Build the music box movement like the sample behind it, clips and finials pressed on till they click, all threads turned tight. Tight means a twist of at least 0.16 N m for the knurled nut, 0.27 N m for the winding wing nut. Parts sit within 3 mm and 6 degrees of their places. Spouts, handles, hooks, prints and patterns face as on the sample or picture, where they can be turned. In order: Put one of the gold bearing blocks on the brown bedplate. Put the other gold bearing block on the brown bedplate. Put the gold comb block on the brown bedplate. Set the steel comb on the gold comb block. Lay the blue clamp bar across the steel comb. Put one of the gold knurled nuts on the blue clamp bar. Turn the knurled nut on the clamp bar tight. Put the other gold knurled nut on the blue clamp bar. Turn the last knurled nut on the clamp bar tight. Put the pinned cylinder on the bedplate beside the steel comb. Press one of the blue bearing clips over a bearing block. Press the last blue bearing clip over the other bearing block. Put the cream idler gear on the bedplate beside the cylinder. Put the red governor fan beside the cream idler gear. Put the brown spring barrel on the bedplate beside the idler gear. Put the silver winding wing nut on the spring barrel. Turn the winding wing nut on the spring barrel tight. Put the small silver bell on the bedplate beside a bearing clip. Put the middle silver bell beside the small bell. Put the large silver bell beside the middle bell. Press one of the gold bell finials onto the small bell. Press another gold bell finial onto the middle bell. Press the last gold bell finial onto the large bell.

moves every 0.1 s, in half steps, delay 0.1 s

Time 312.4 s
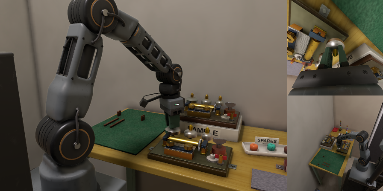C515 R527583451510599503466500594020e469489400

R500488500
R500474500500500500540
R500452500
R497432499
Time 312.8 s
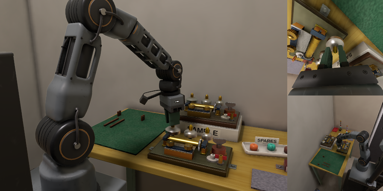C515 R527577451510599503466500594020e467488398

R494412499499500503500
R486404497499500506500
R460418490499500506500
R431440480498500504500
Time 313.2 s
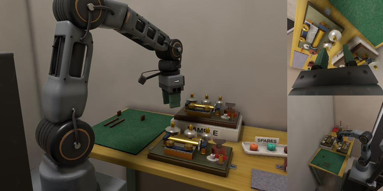C515 R522559449507600503466500594052e460486392

R410468474498500504500
R400490473499500506500
R398500472497500507500
R399500471497500507500
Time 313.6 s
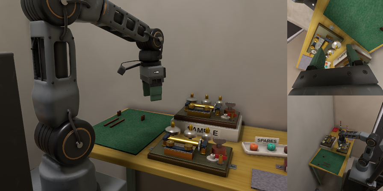C515 R502554444504600501466500594060e448485379

R409502475499500506500
R421502479499500506500
R445502485
R468502490498500504500
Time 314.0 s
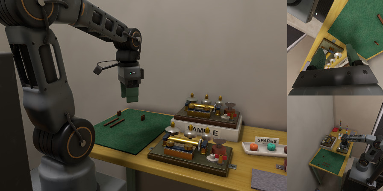C515 R486554439501600501466500594060e442487368

R483502496
R494502499
hold
hold
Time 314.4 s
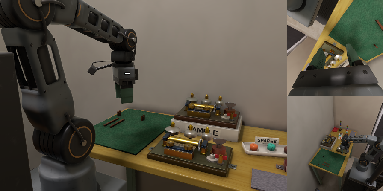C515 R483555438500600500466500594060e442487367

hold
hold
hold
hold
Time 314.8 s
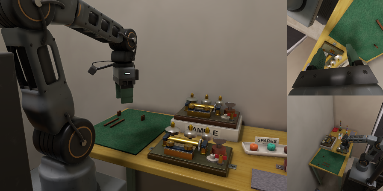C515 R483555438500600500466500594060e442487367

hold
hold
hold
hold
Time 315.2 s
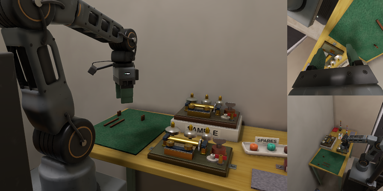C515 R483555438500600500466500594060e442487367

done
